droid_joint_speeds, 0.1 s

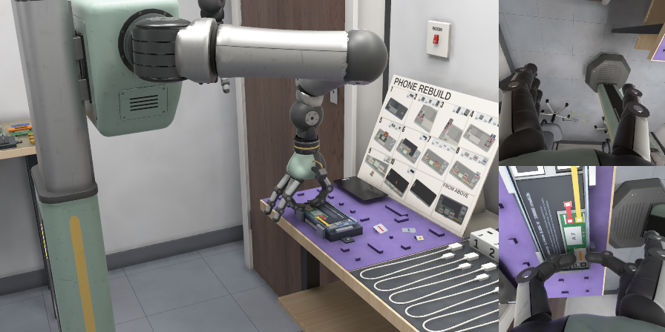R joints 87 31 -110 115 -71 -11 -7, 418 -123 28, -1 0 -100, -100 1 1, 12, tips 0 -17 129, 23 92 137, 0 12 131, -23 92 137. L joints 149 67 -137 133 -84 21 -122, 379 349 254, 0 0 -100, 0 -100 0, 126, tips 0 76 145, 23 -74 147, 0 -74 147, -23 -74 147. Torso joints 705. Base. Camera -225 -1324 632, 36 87 -34, 92 -40 -4

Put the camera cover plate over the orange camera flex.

[0.00, 0.00, 0.00, 0.00, 0.00, 0.00, 0.00, 0.91, 0.000, -0.019, 0.010, 0.000, 0.000, 0.000, 0.000, 0.020, 0.011, 0.000, 0.000, 0.000, 0.00, 0.00, 0.00, 0.00, 0.00, 0.00, 0.00, 0.00, 0.000, 0.000, 0.000, 0.000, 0.000, 0.000, 0.000, 0.000, 0.000, 0.000, 0.000, 0.000, 0.000, 0.000, 0.000, 0.00]
